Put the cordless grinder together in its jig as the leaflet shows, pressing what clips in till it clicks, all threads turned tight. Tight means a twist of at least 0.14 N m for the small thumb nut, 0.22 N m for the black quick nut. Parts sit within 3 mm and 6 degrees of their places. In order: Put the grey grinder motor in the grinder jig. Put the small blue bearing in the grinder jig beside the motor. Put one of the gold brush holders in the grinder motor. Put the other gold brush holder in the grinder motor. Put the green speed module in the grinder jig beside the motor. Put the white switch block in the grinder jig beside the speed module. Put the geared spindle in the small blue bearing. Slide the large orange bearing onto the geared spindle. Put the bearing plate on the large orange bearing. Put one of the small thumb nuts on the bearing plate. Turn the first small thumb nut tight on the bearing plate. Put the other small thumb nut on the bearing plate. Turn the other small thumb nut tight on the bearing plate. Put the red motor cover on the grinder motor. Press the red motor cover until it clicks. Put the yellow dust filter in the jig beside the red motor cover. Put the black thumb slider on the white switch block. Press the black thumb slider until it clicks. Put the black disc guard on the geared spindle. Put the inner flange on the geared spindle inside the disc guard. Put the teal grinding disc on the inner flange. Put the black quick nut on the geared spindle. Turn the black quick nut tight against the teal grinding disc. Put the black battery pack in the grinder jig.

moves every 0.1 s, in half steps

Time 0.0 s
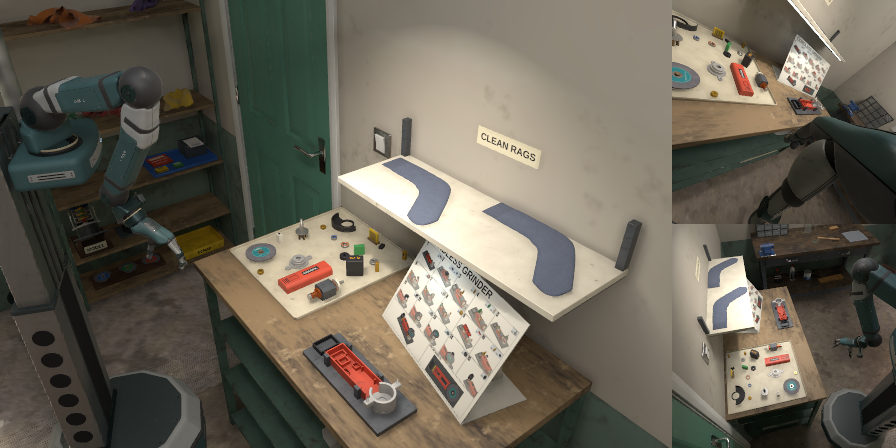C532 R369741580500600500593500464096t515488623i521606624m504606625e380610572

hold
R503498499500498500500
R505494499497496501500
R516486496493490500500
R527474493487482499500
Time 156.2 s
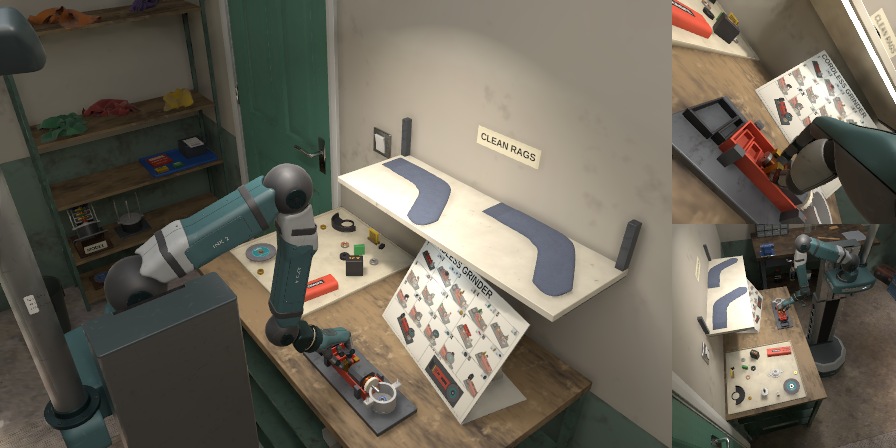C532 R496769506527596497580479556000t514537624i516559625m507545563e470636492

R497500498504502498500
R497498498505502496500
R497496501503500495500
R498496499503500495500
R498496499
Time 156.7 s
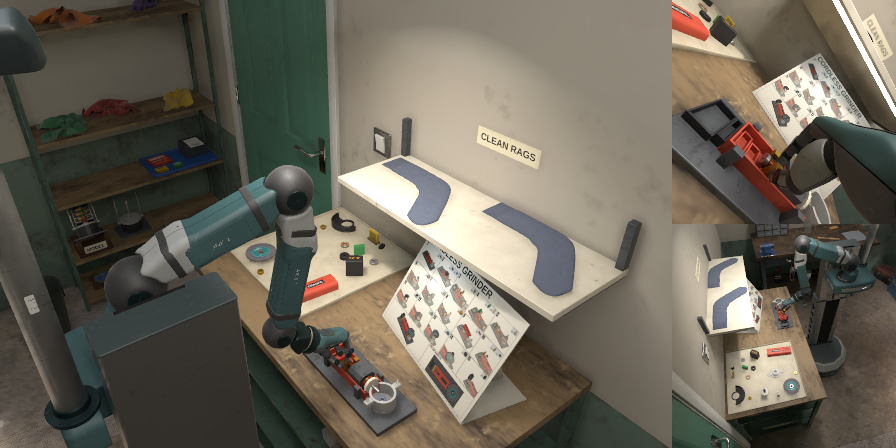C532 R495768506530595499580476555001t515536624i516559625m507545563e471637492

hold
R500498500501500498500
hold
R500500500
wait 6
R500500500499500502500
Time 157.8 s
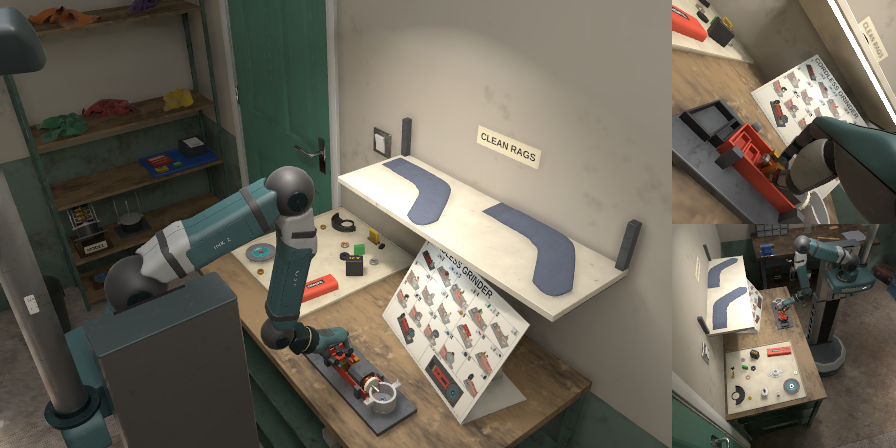C532 R495768506531595500580474554001t515536624i516559625m507545563e471638492

hold
R502500501500500504500
R502502501498500508500
hold
R502500501500500504500
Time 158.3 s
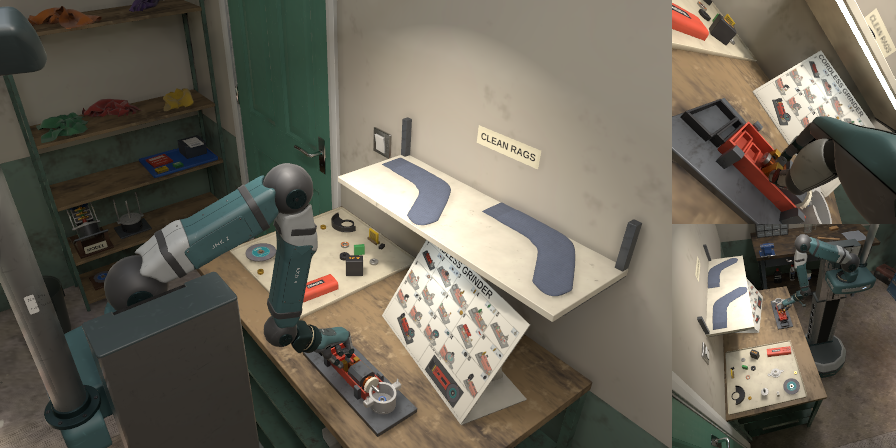C532 R496768506527596499581478555001t515536624i516559625m507545563e470636492

R500502500
R500506500
R500508500500500500500
R500508500
hold
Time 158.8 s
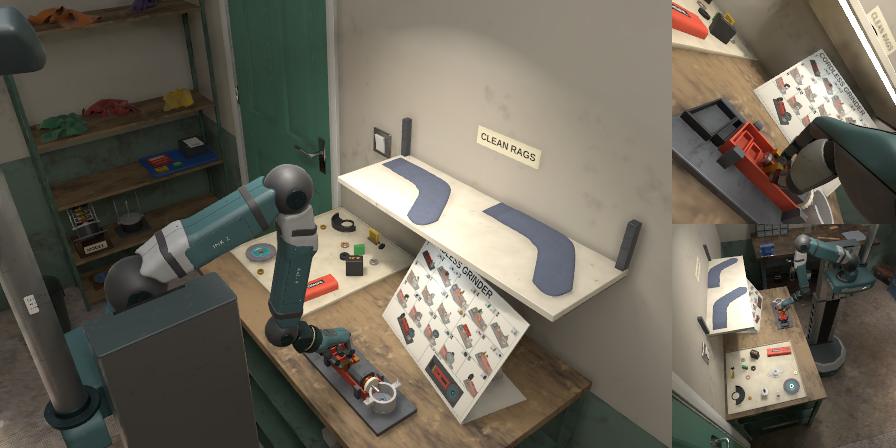C532 R496769506527596499581478554001t514536624i516559625m507545563e471637492

Rt503507498
hold
hold
hold
hold
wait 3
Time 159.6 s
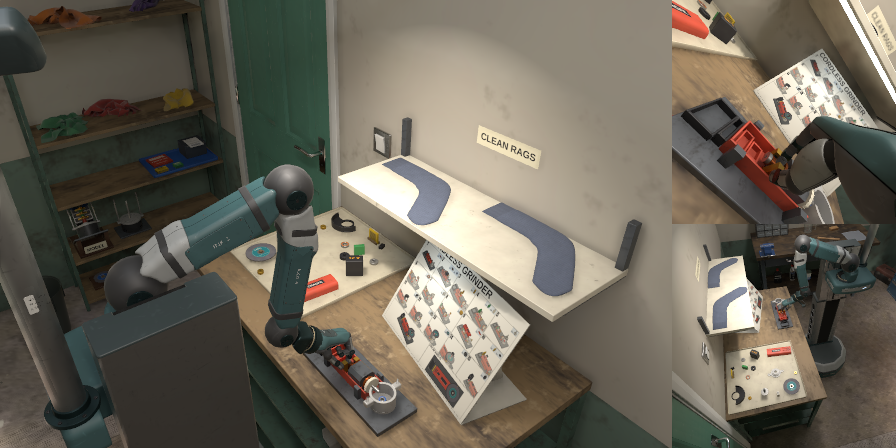C532 R496770506527596499581478554001t515536624i516559625m507545563e471637492

hold
R498502499
R498500499498498499500
R498498499498496496500
R497496501498496496500
R499496502498496496500
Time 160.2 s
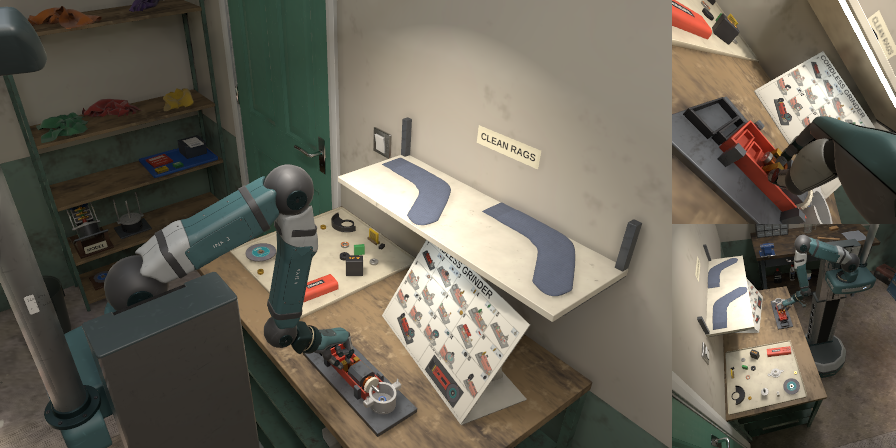C532 R495769506528596498580478556001t516536624i516558625m507545563e471637492

R500496500
R500496500
hold
hold
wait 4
Rt500508498
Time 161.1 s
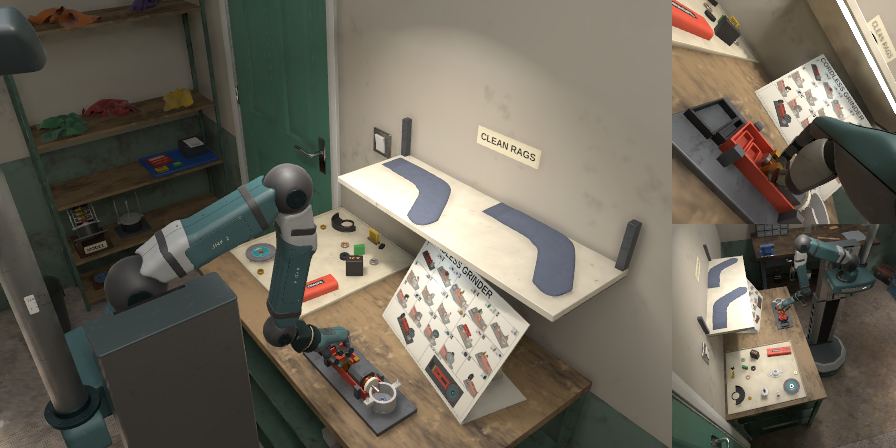C532 R495768506529596498579477557001t516536624i516558625m507545563e470636492

hold
hold
R500500500498498499500
R501500498496498502500
R503502499495498504500
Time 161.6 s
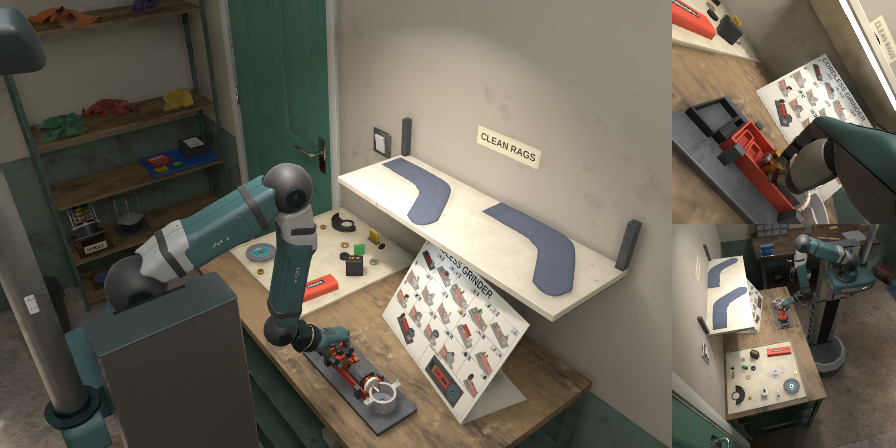C532 R496768506529596496579479558001t516536625i516558625m507545563e470636492

R504500498495498504500
R501500498495498504500
R501502498
R500506500
R500508500
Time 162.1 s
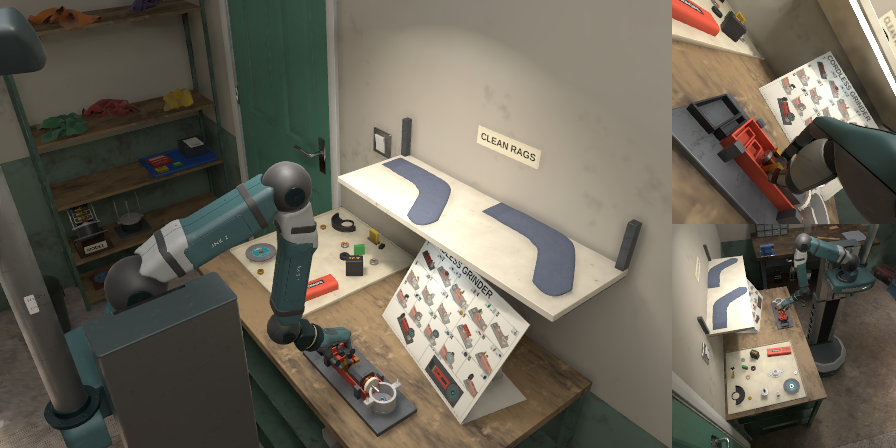C532 R496769505527596494578482559001t516536625i516558625m507545563e470635492

R500508500
R500508500
hold
hold
hold
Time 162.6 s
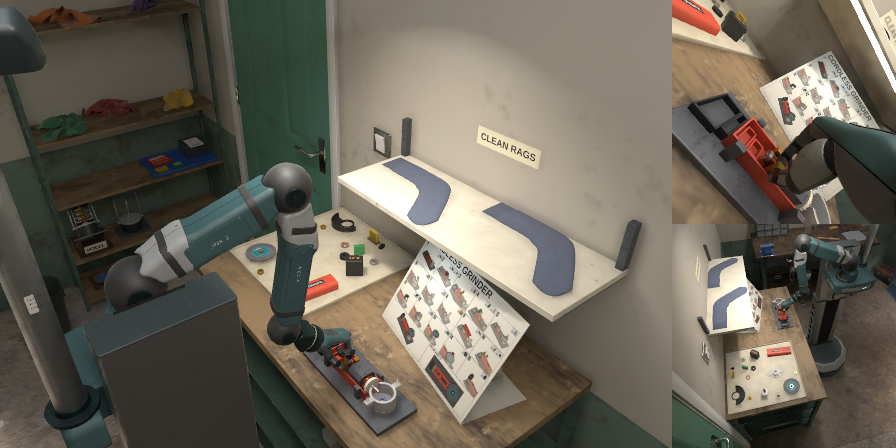C532 R496770505527596494578482559001t516536625i516558625m507545563e470636492

hold
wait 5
R498502499502502501500
R498500499504504500500
R501498498504504500500t499508498
R501496498504504500500
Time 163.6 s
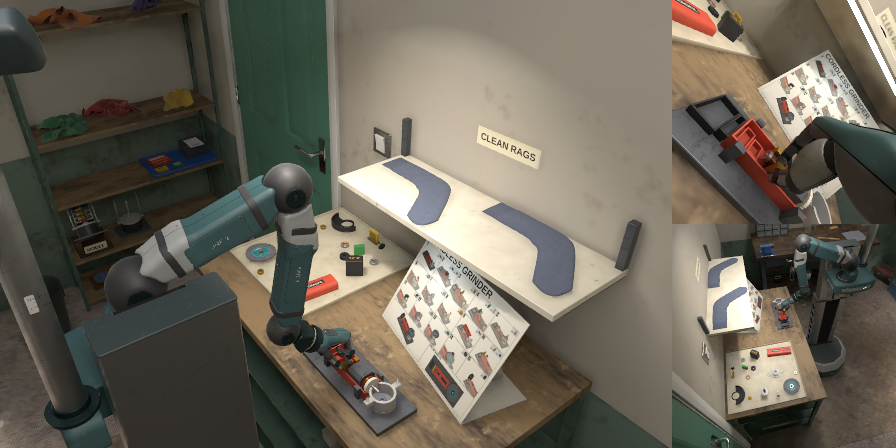C532 R496770505526596496580481558001t515536625i516558625m507545563e470636492

R500494500504506500500
R500496500504504500500
R500498500
R500498500502502501500
hold
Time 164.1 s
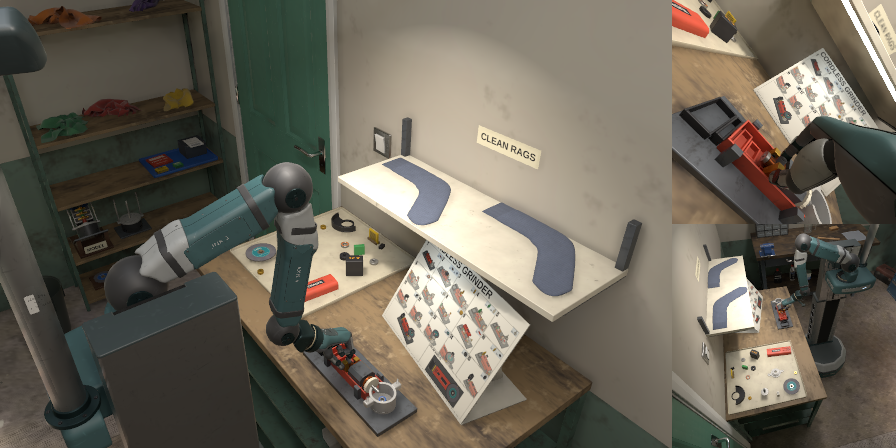C532 R496769505526597498581480555001t514536625i516558625m507545563e470635492

R498500499500500500500
Rt502509497
hold
hold
hold
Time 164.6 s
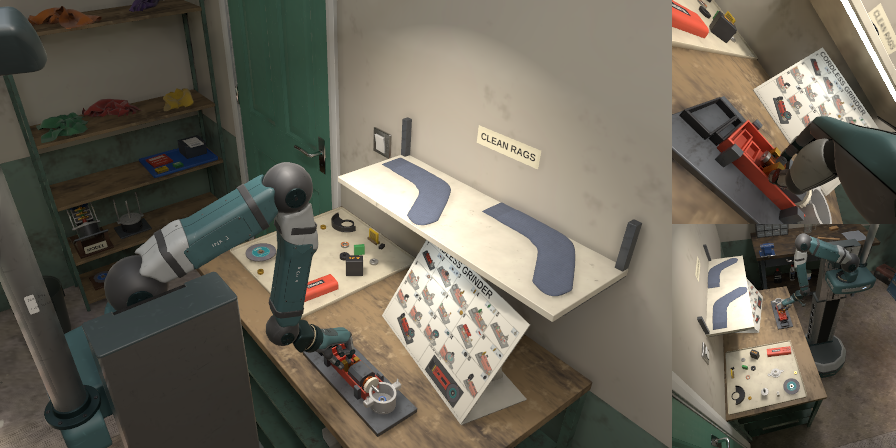C532 R496769505526597498581480555001t515536625i516558625m507545563e470635492

hold
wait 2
R501500503499500502500
R501502503498500503500
R501502503498500503500
R501500503498500503500
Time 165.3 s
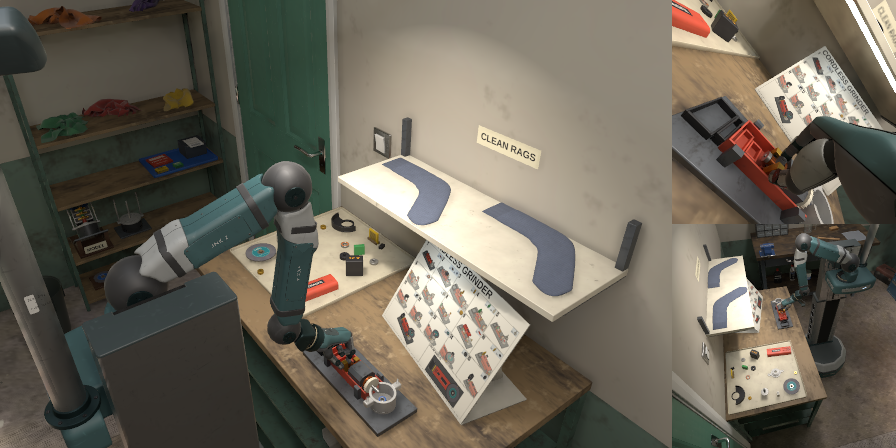C532 R496769506524597497581482555001t515536625i516558625m507545563e470635492

R501500503
R501502503499500502500
R499506502
R500508500
R500508500
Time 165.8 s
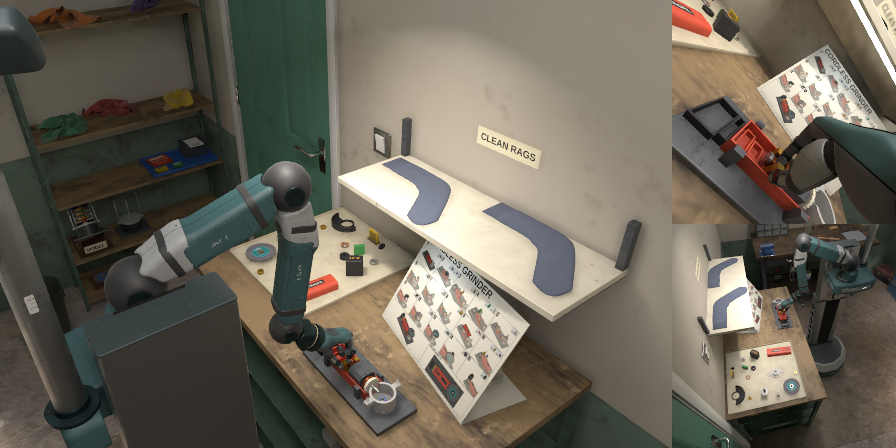C532 R496770506523597497582483555001t515536625i516558625m507545563e470635492

hold
hold
hold
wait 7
R503502499499502502500
Rt501507498i501495498
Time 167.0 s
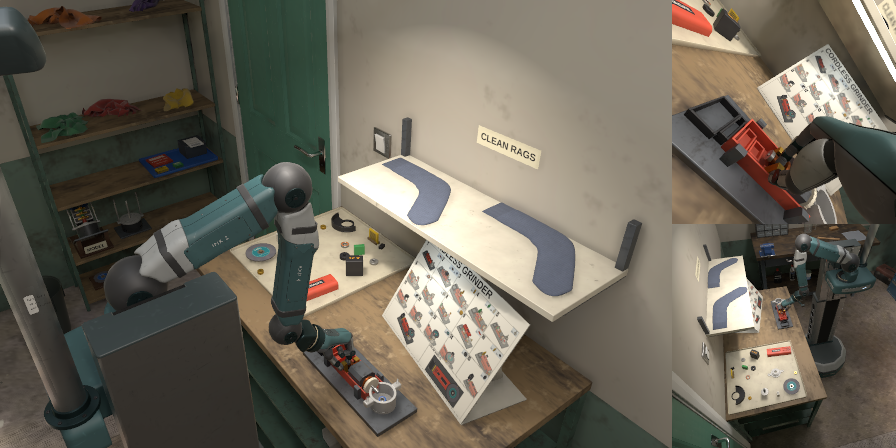C532 R496770506522597496582483555001t515535625i516557625m507545563e470635492

Rt500502499i500498499
Rt500499500i500501500
R500502500500500500500t500497500i500503500
Rt500496500i499505500
hold
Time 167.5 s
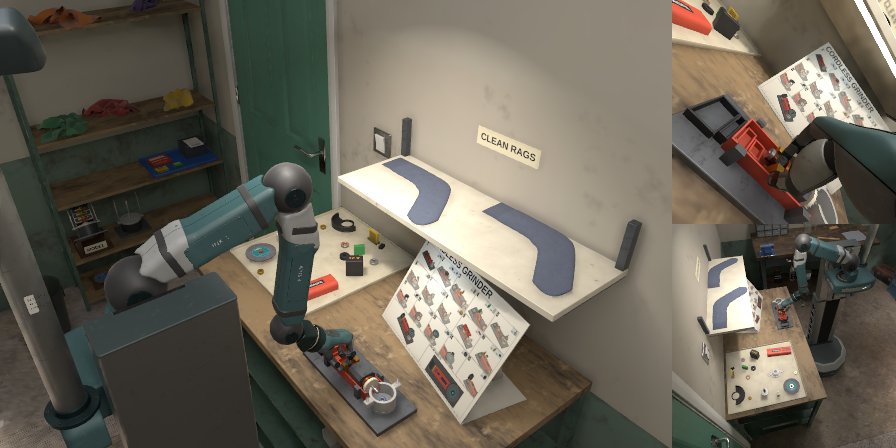C532 R496771506522598496582484555005t515532625i516559624m507545563e470636492

hold
Ri499504501
Ri499505501
R502496501
R502494501i499506501
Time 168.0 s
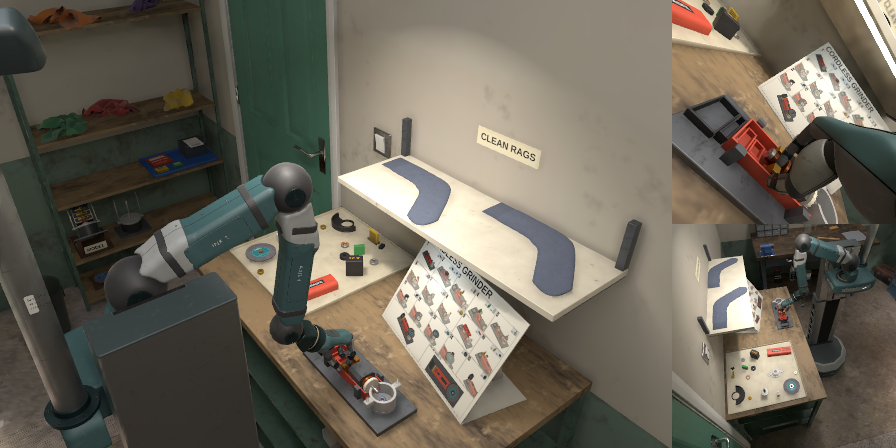C532 R496770506522598496582484555008t515530625i516560624m507545563e470635492

R502488501
R500484500i499504501
R500486500t500499500i500500501m500500502
R500490500i500498500m500498506
Rt501500500m500499504
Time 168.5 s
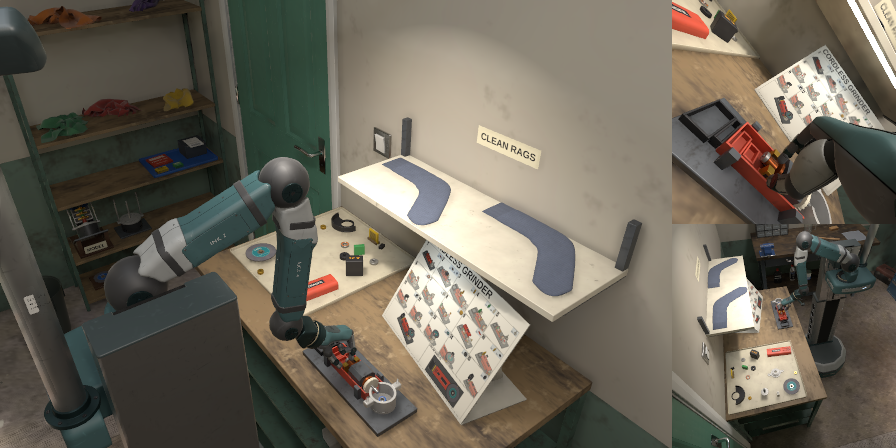C532 R496767506522598496582484555010t515530625i515565626m507545565e469632491

Rt500501500m499499507
hold
Rm499500505
Rm500500502
Rm500500502
R500498500m500500502
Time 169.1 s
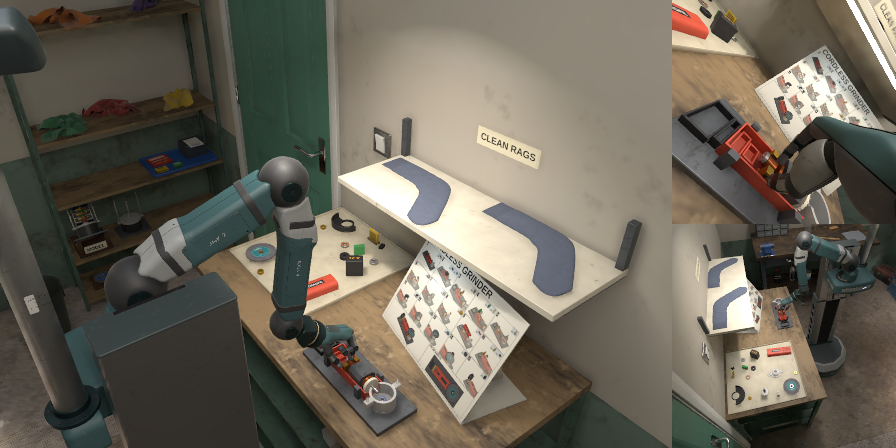C532 R496767506522598496582484555008t515530625i515564625m506543573e469632491

R500492500
R498484503t500495500i500504500
R491468515498494499500
R483452532497486498500
R474446554493476496500
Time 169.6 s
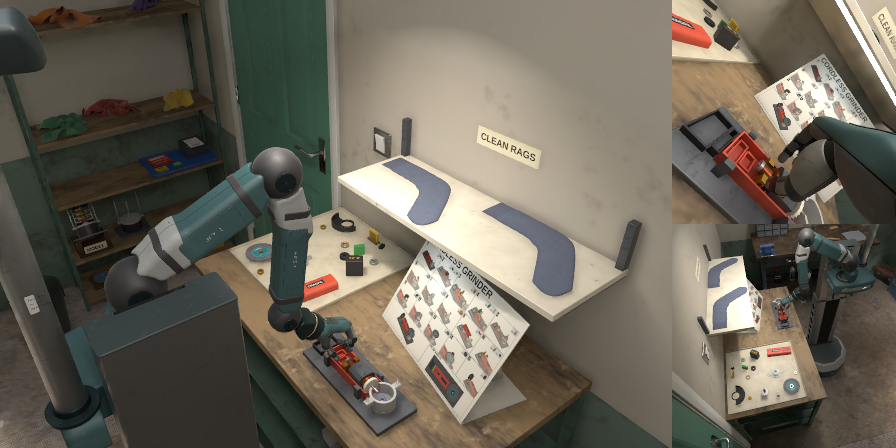C532 R495761509522597496579484559014t515526625i515567625m506544574e465626492

R465450570491468495500
R458454580490466494500
R458456584492464493500
R457456586492464493500
R455456585492464493500
